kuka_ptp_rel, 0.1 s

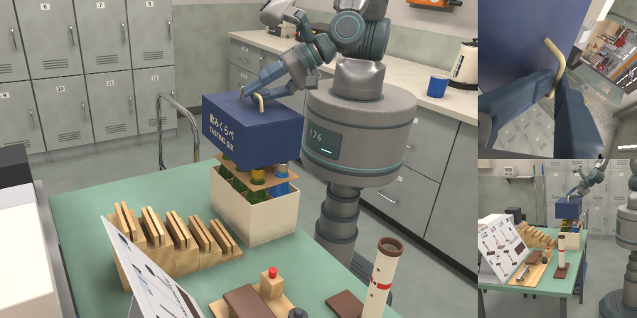R joints -30 16 137 82 -48 44, 515 70 353, 71 -43 -55, 58 -7 81, 7. Torso joints 240. Base. Camera 1034 752 628, -52 -72 -46, -82 58 3

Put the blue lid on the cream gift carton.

PTP_REL {A1 -0.56, A2 -0.09, A3 0.33, A4 0.11, A5 -0.08, A6 0.48}
GRIP(0.0)
